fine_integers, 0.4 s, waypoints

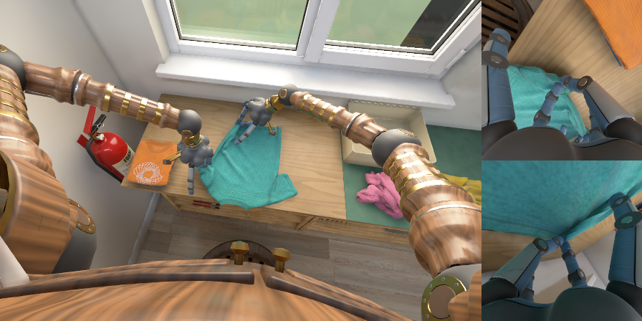R 741 111 878, 1 67 -74, 0 74 67, 0, tips 0 -9 181, 116 0 177, 1 8 183, -115 0 177. L 479 248 899, 0 6 -100, 0 100 6, 0, tips 0 9 180, 122 0 174, 0 -9 179, -117 0 176. Base. Camera 102 12 1706, 46 7 -88, 15 -99 0
74086,11146,87767,64,29287,11257,0,0,-910,18114,11619,38,17659,74,817,18302,-11505,-1,17692,47863,24849,89921,10,31399,917,0,0,941,17988,12215,-12,17429,-20,-904,17867,-11716,11,17636,0,0,0

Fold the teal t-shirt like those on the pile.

74093,11178,87740,66,29286,11259,0,0,2237,15896,11623,37,17674,-38,-3826,14881,-11503,-1,17689,47699,24642,90368,83,31412,1154,0,0,-1862,15987,11600,-12,17696,-18,2829,14966,-11502,11,17719,1,7,4
